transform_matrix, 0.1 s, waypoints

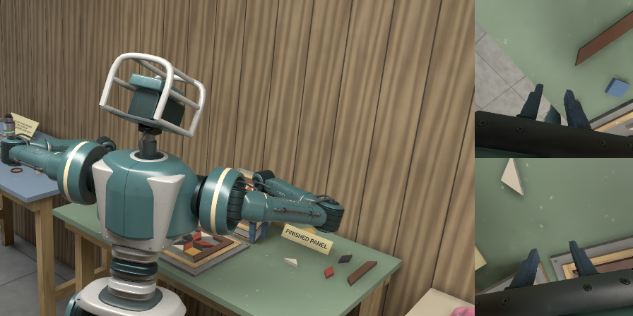R 420 -225 67, 0 0 -100, -92 40 0, 51. L 378 340 97, 0 0 -100, 35 -94 0, 36. Base. Camera -1246 -629 923, 91 27 -32, 31 -95 8
right matrix: -0.403 -0.915 0.002 0.420 -0.915 0.403 0.002 -0.225 -0.002 -0.001 -1.000 0.067; gripper: 0.051
left matrix: 0.938 0.347 0.000 0.378 0.347 -0.938 -0.002 0.340 -0.001 0.002 -1.000 0.097; gripper: 0.036
base: 0.000 0.000 0.000

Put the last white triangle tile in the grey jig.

right matrix: -0.425 -0.905 -0.001 0.419 -0.905 0.425 -0.002 -0.283 0.002 0.000 -1.000 0.066
left matrix: 0.938 0.348 0.003 0.378 0.348 -0.938 -0.002 0.340 0.002 0.002 -1.000 0.097
